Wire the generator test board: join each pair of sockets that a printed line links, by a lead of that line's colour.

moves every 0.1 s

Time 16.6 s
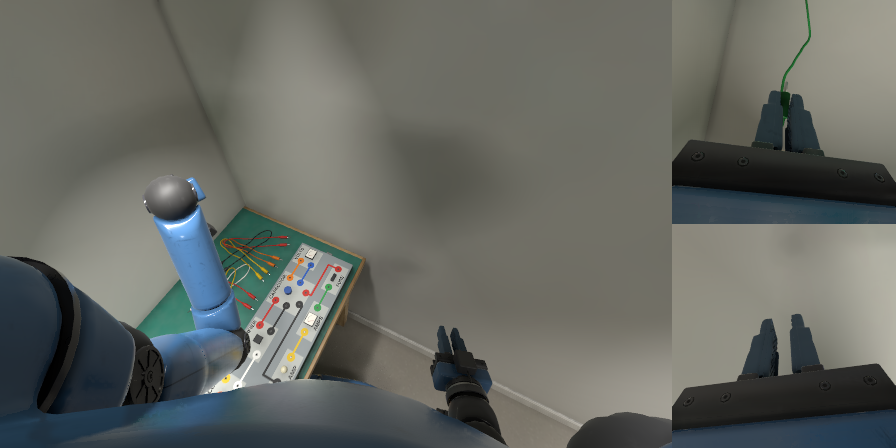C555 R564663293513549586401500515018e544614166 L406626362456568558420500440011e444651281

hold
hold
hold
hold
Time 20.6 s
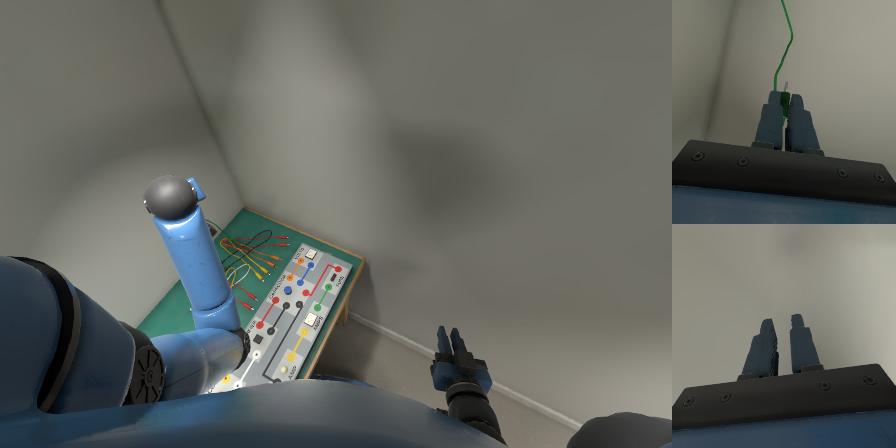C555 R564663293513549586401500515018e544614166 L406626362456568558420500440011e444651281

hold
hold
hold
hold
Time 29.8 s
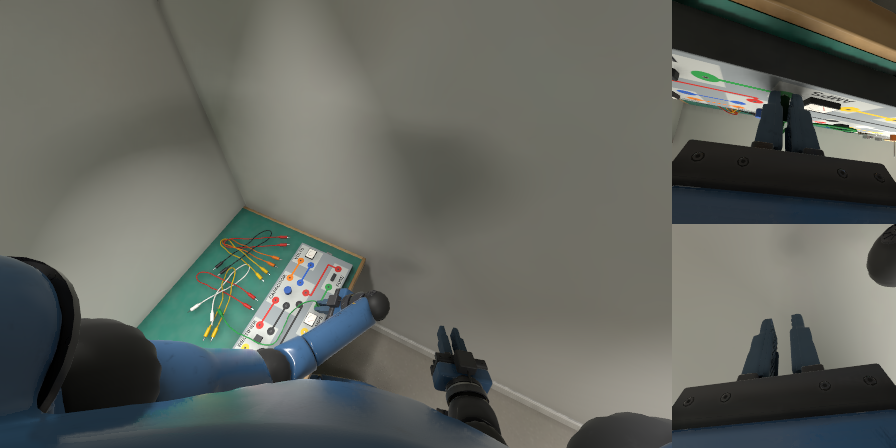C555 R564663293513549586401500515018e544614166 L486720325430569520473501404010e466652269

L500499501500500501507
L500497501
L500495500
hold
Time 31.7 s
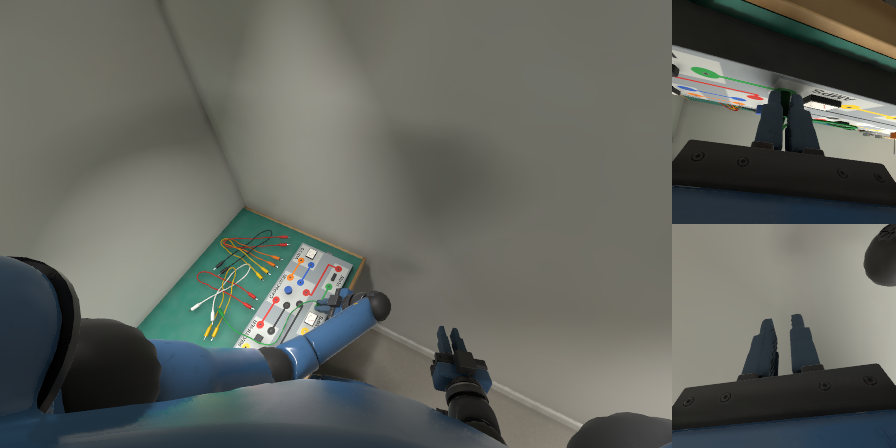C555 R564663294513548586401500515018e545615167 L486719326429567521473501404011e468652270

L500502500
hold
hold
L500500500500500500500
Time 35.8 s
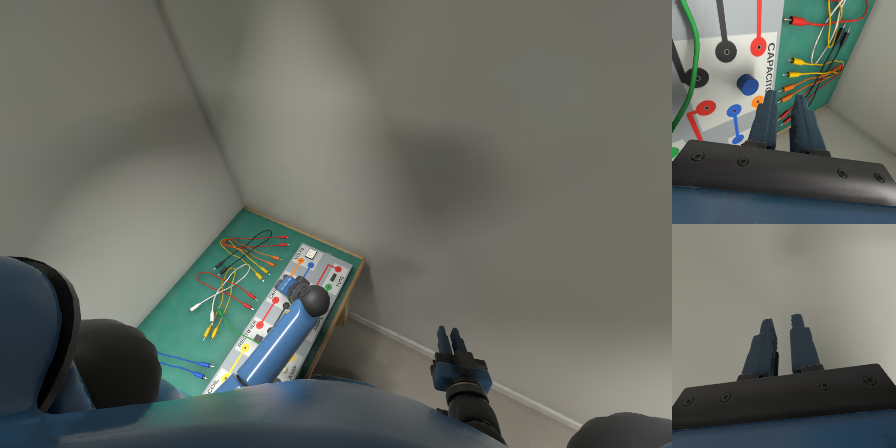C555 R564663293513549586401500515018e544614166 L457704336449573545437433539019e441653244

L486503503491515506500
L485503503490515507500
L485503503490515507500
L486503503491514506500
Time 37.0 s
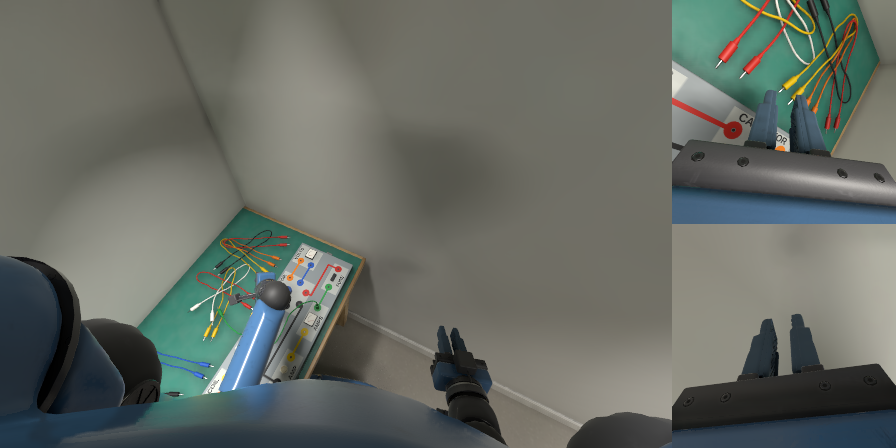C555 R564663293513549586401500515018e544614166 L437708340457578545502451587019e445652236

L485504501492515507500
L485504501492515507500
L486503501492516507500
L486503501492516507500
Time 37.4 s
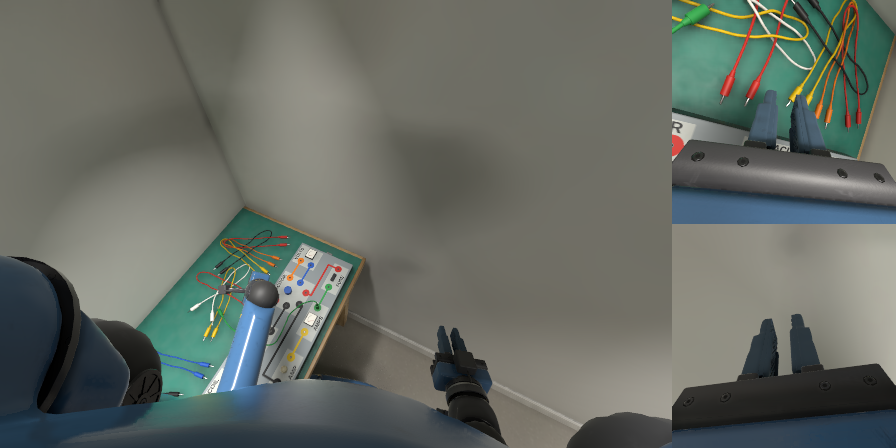C555 R564663293513549586401500515018e544614166 L431710340460580545528464589019e448651235

L485503502493515507500
L485504502493515507500
L486504501492516507500
L486503501492516507500
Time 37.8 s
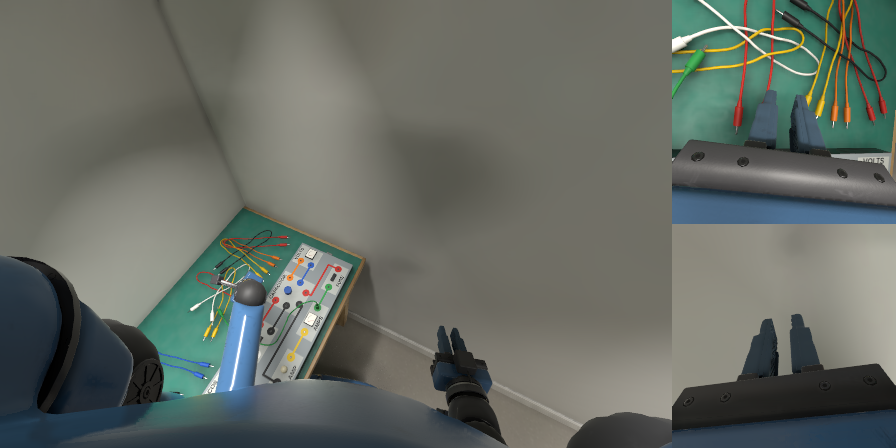C555 R564663293513549586401500515018e544614166 L424712341462581545552478583019e451652235

L486503501493516507500
L486503501494515507500
L487503500493515507500
L489503500494513506500
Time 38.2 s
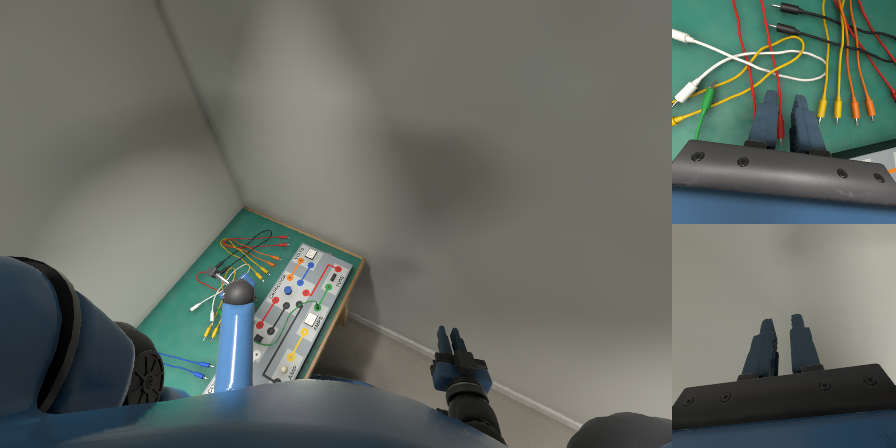C555 R564663293513549586401500515018e544614166 L418713341464582545571493570019e453652237

L490502501495511505500
L494501500497507503500
hold
L500500500
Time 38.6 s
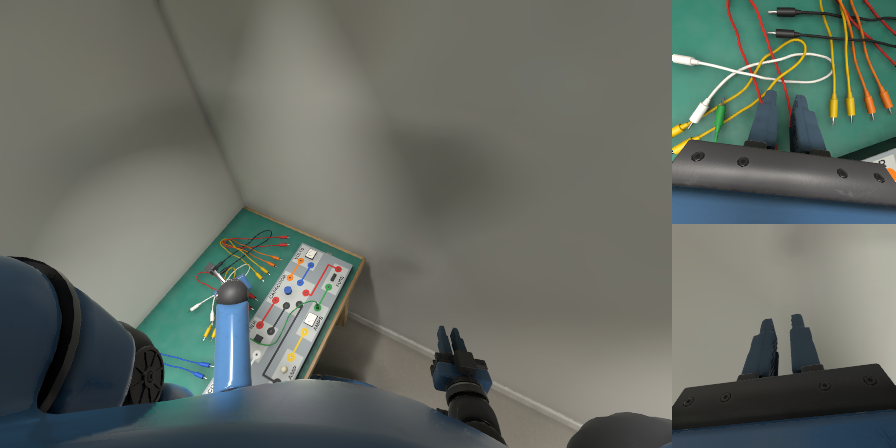C555 R564663293513549586401500515018e544614166 L415714341465582545579499562019e454652238

L500500500500500500500
L500500500
hold
B494502500
B482506501
B469510503
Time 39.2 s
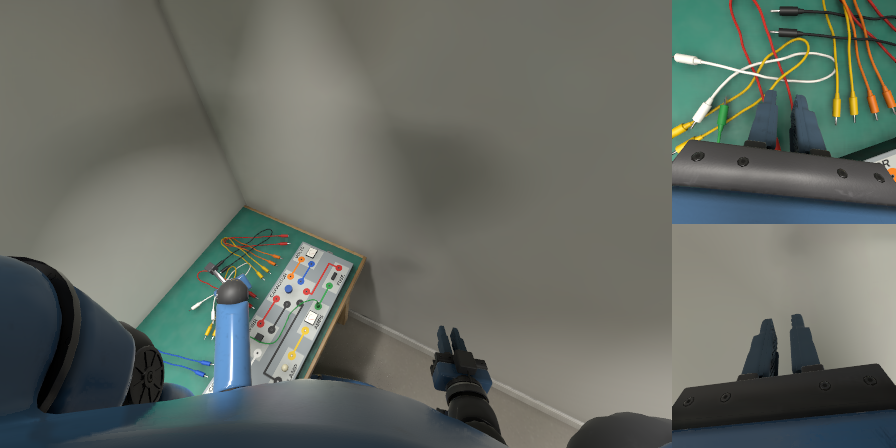C555 R564663293513549586401500515018e543614164 L415714340465583544579500562019e453652236

B462513503
B462513503
B470510502
B484505501
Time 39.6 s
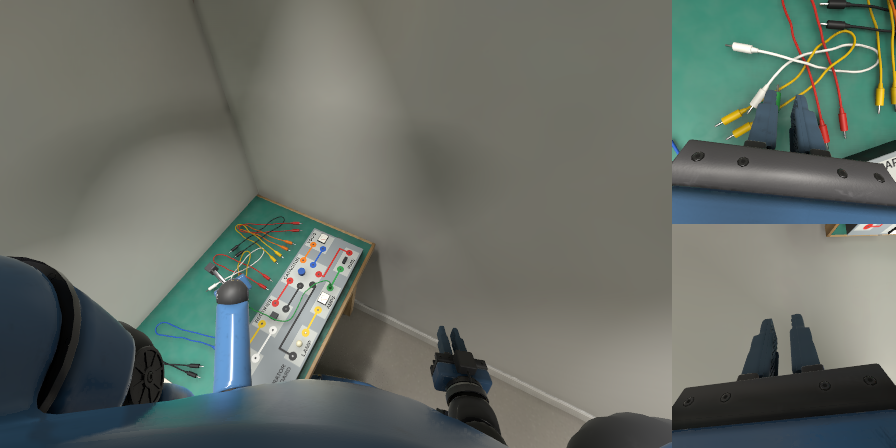C555 R565663294513548587401500515018e545615167 L416714342466582545579499562019e455652239

hold
hold
hold
hold
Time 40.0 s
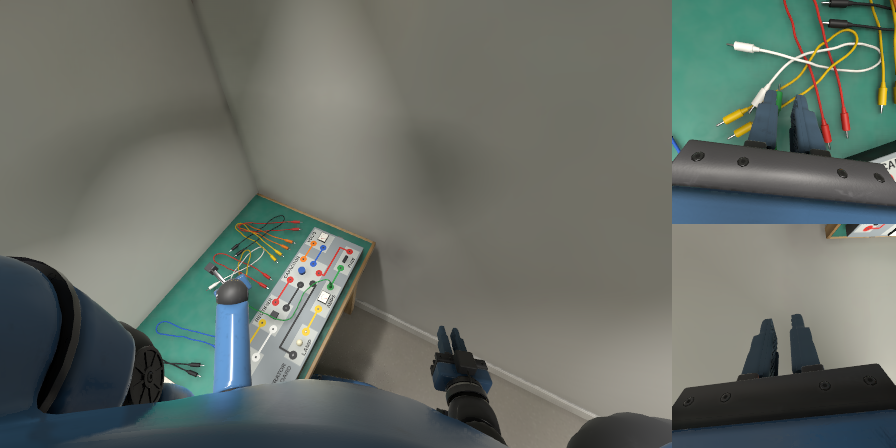C555 R564663293513549586401500515018e543614164 L415714340465583544579500562019e453652236

hold
hold
hold
hold
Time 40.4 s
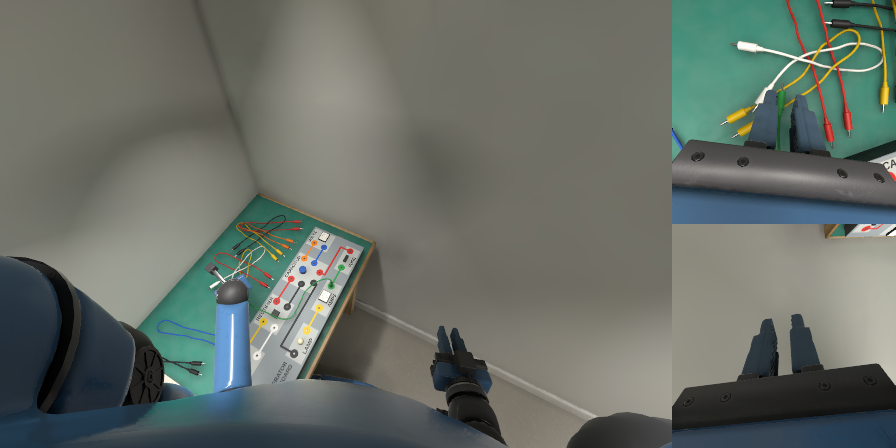C555 R565663294513548587401500515018e545615168 L416714342466582545579499562019e455652240

hold
L502502502 B500500500
L502508499499500500500
L502515495
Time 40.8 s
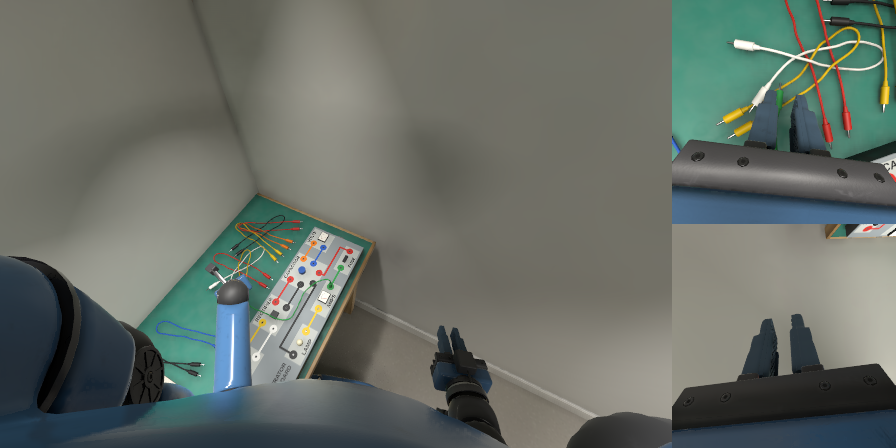C555 R564663293513549586401500515018e544614165 L415715340465583544579500562019e453652237

L503516494499500499500
L504515496
L503509499
L501503500
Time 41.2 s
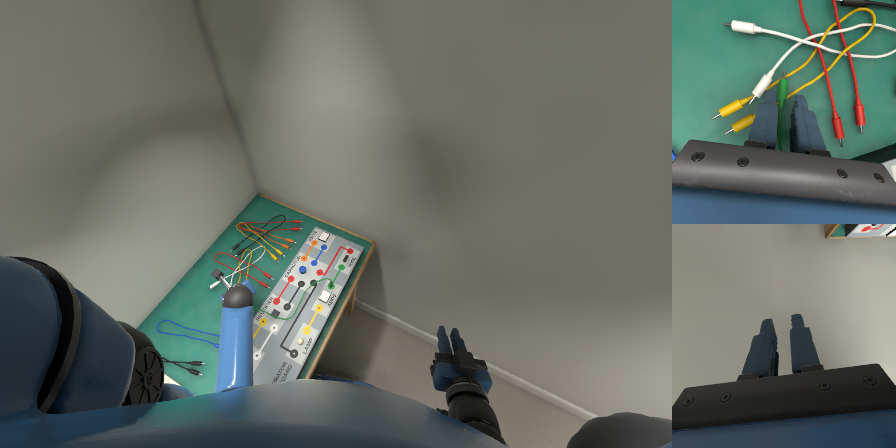C555 R564663294513549586401500515018e544614167 L417722340466583543579500562019e454652239

hold
hold
hold
hold
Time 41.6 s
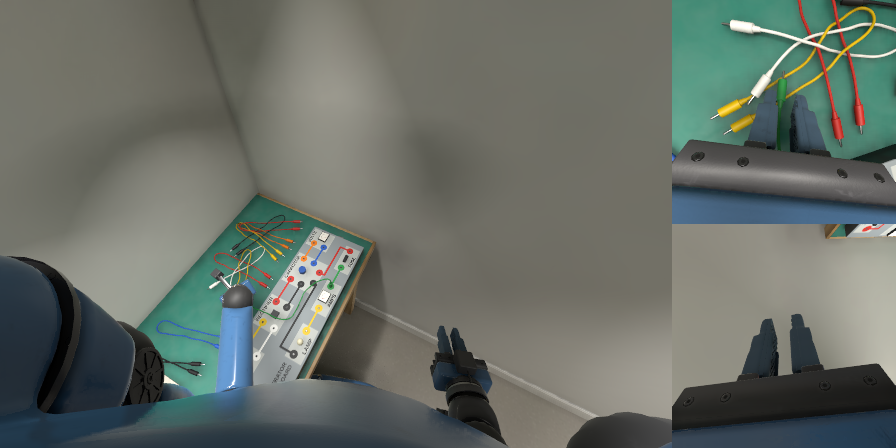C555 R564663293513549586401500515018e544614166 L417722339466583543579500562019e454652238

hold
hold
hold
L499494500500499501500
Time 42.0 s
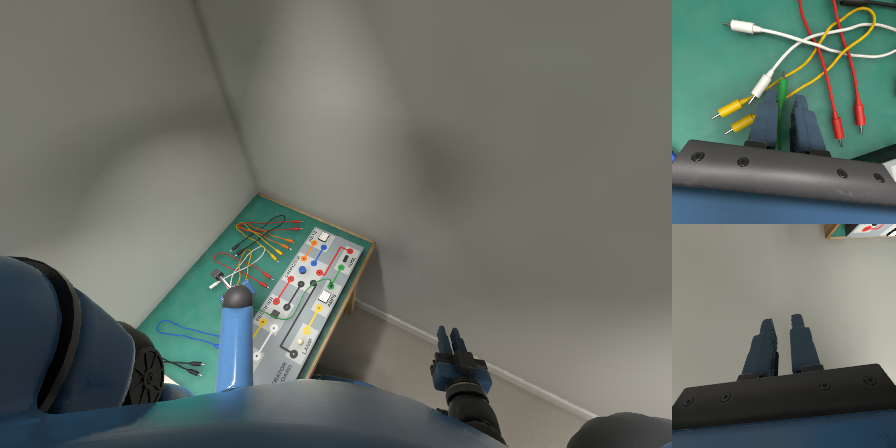C555 R564663293513549586401500515018e544614166 L417722339466584543579500562019e454652238

L499488499500497501500
L500485499501497501500
L500484500501497501500
L500490501
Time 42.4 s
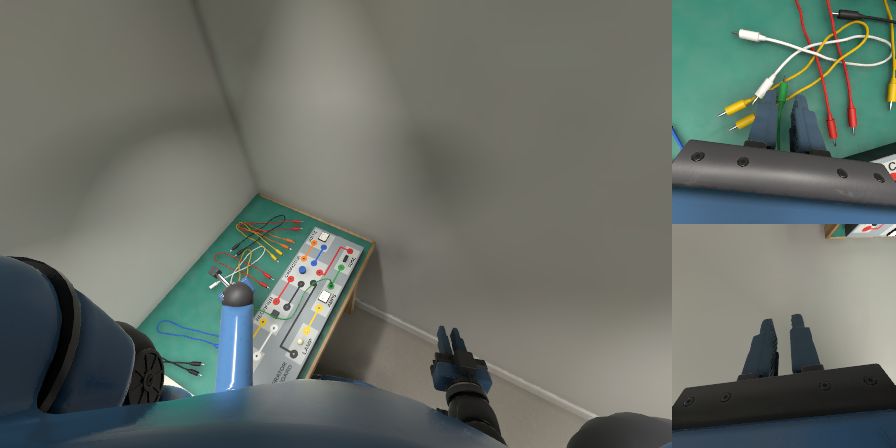C555 R564663293513549586401500515018e544614166 L417715339463583543576501565019e453652237

L499497501500499500500
hold
hold
hold
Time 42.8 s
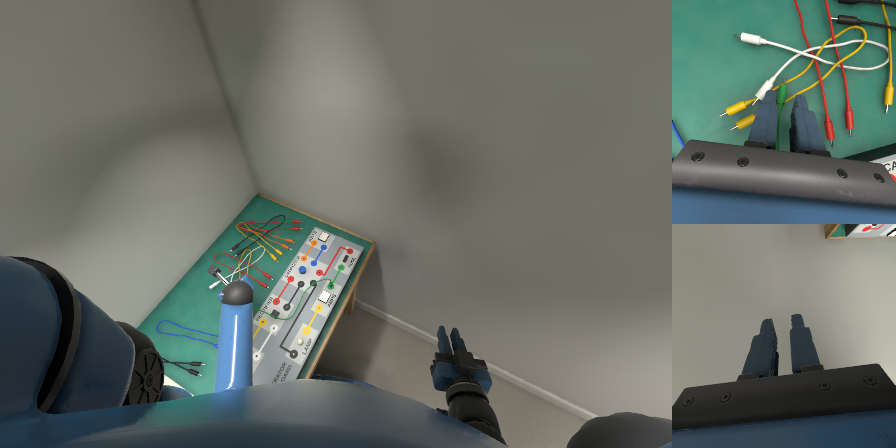C555 R564663293513549586401500515018e544614166 L417715339463583542575501566019e453652237

hold
R500502500 L501502500
R500508500e500508500 L501508500e500508499
R500515500e500516500 L500514500e500516499
R500516500e500517499 L499516500e500518499
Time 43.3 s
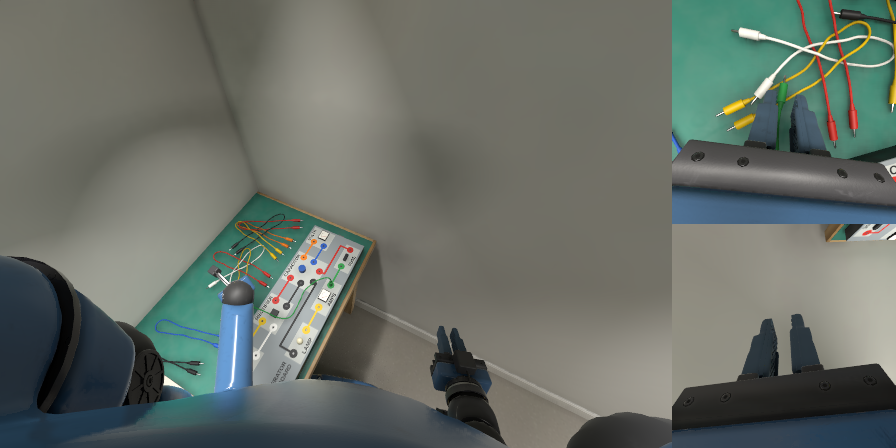C555 R564663293513549586401500515018e544615166 L417715339463583542575501566019e453652237

R500510500e500512500 L500511500e500512499
R500504500 L500504500
hold
hold
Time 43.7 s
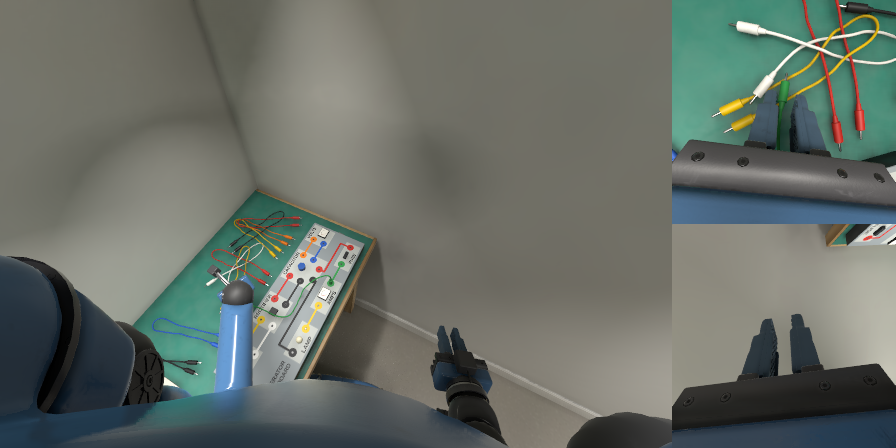C555 R564663293513549586401500515018e544614166 L417715339463583542575501566019e453652237

hold
L497507504499501499500
L494515508498502497500
L494516508498502497500
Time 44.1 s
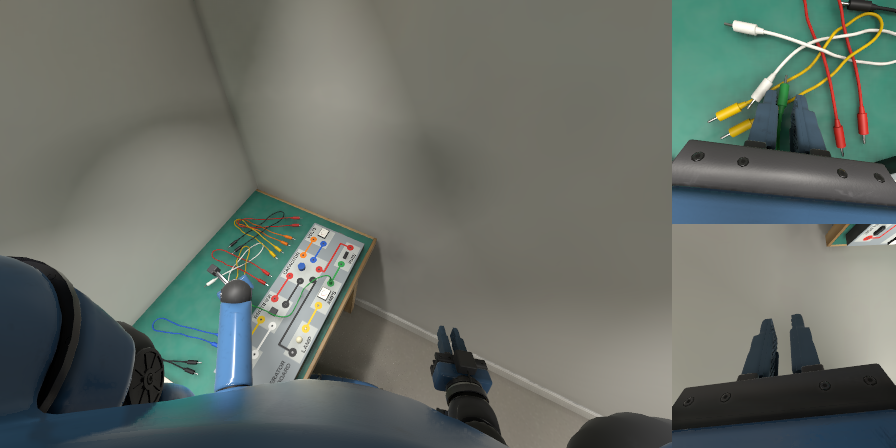C555 R564663294513549586401500515018e544615166 L415718341465584542576500564019e453653240

L495513506
L497510504
L498506502
hold
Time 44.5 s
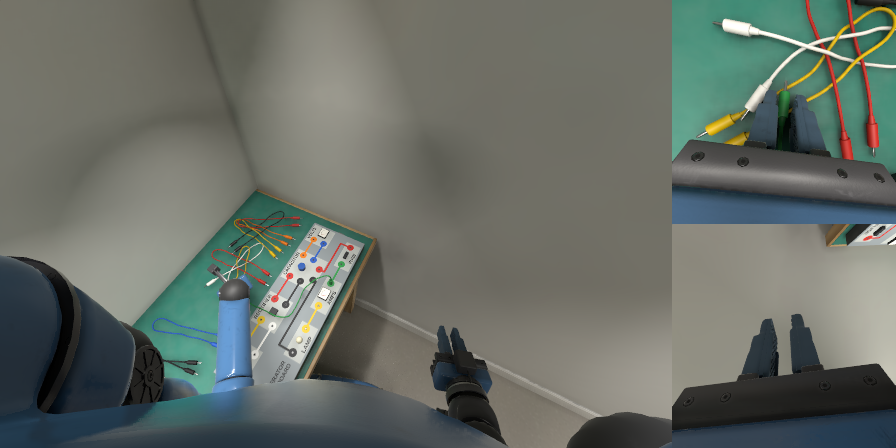C555 R564663293513549586401500515018e544615166 L414722343466585541577500564019e453653244

hold
L500500500500500500482
hold
hold
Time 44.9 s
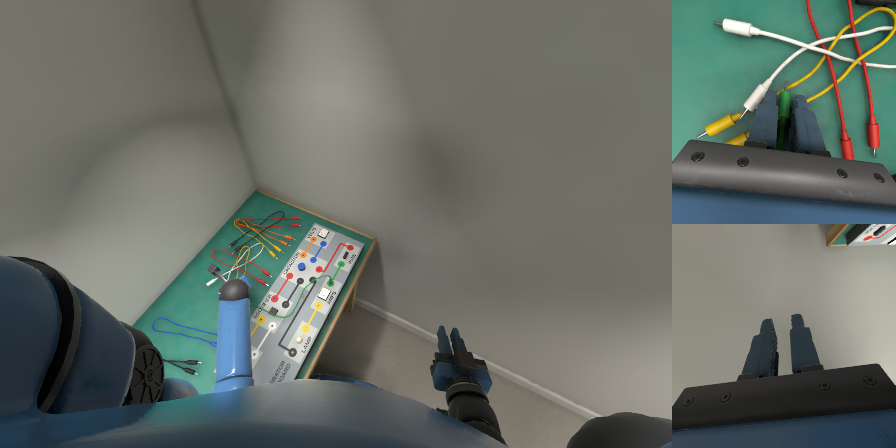C555 R564663293513549586401500515018e544615166 L414723343466585541577500564019e453653244

hold
hold
hold
hold
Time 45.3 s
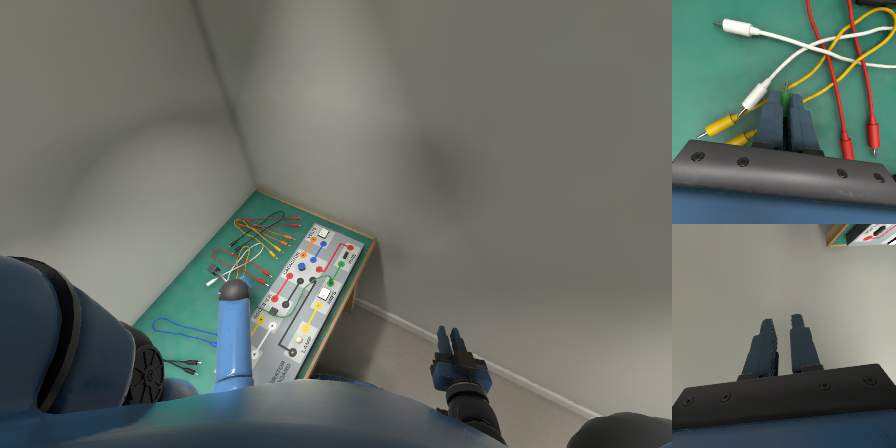C555 R564663293513549586401500515018e544615166 L414723343466585541577500564010e453653244

hold
hold
hold
L501500500
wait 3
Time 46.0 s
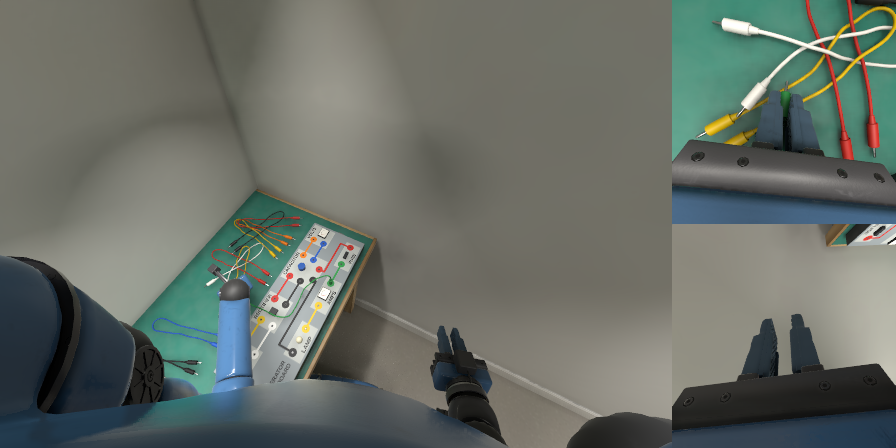C555 R564663293513549586401500515018e544615166 L414723343466585541577500564010e453653244

L501488500499500499500
L503476501499498497500
L509470502501494494500
L514469503504489491500
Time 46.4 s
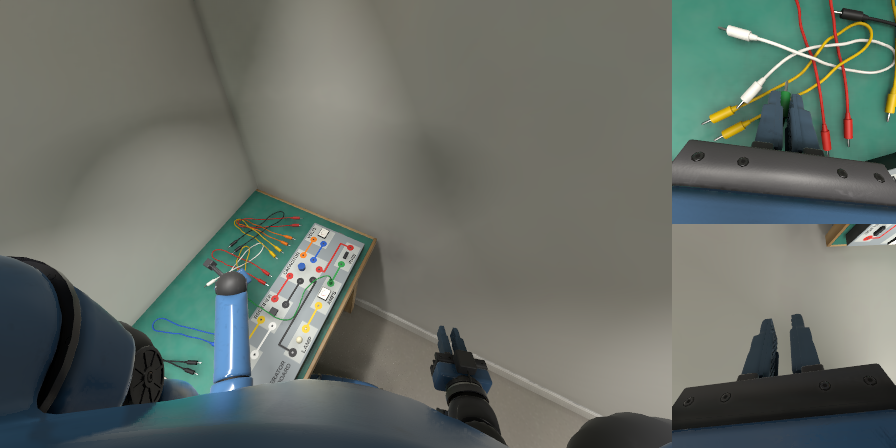C555 R564663293513549586401500515018e544615166 L417712344469586540573494569010e453653243

L518471505506487490500
L519475505506486490500
L519478505506486490500
L520479506506486490500
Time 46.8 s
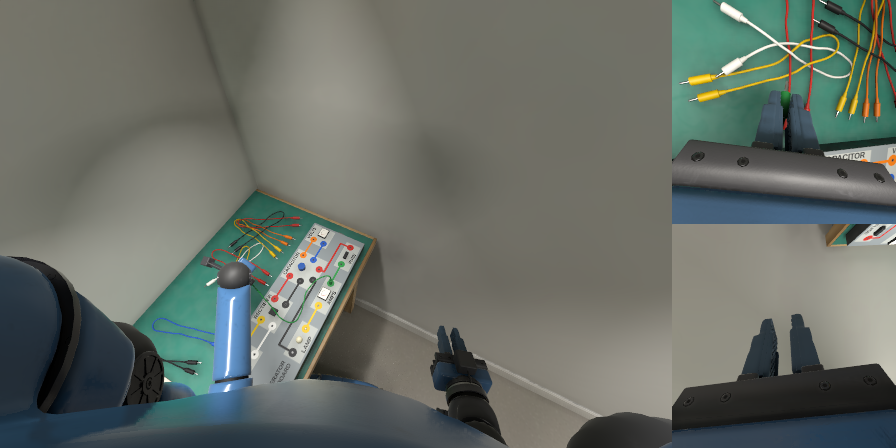C555 R564663293513549586401500515018e544615166 L424703346473587542557479580010e452653242

L520481506506486490500
L520482505507486490500
L520483505507486490500
L520484505506486490500
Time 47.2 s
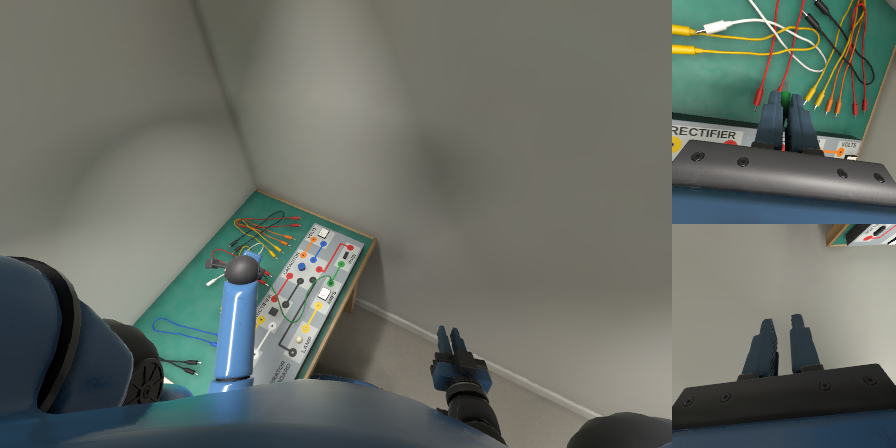C555 R564663293513549586401500515018e544615166 L434694348477586546531462587010e450653242

L521485505506486490500
L521486505507486490500
L520488505507486490500
L520488505506486490500
